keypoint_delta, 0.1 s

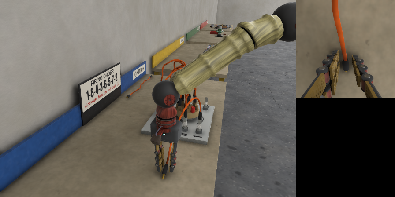R 68 535 713, 5 99 10, 92 0 -40, 27. Base. Camera 572, 0 37 93, 100 -1 0

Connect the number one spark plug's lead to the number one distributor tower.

R500500500525500489476500511 B500500500
